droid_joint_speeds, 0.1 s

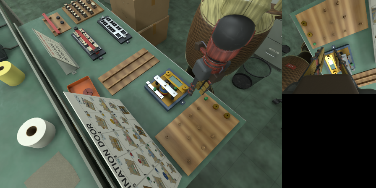R joints 18 5 38 106 -1 30 -52, 462 -142 123, 0 -1 -100, 56 -83 0, 35. Torso joints 310. Base. Camera 784 -268 635, -44 -15 -88, -24 97 -4

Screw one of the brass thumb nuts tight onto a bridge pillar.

[-0.50, 0.04, 0.04, -0.01, 0.00, -0.06, 1.08, 0.74, 0.000, 0.000, 0.000, 0.00]
